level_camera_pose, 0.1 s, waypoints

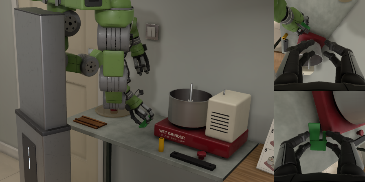R 71 705 1769, 61 80 1, 57 -42 -71, 41, tips 18 -32 146, 18 25 146, -18 27 145, -18 -34 146. L 53 469 1864, 33 94 5, 17 -11 98, 26, tips 19 21 147, 18 -21 147, -18 -21 147, -18 21 147. Base. Camera 784, 1 30 95, 100 -3 0
R518676692561580501557458429041t500500500i500500500m500500500r500500500 L513617716533594505517489598026t500500500i500500500m500500500r500500500 B500500500

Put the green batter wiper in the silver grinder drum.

R520678699576561521565428473026t500536485i500452471m500452473r500549476 L516628710525596489541500591026
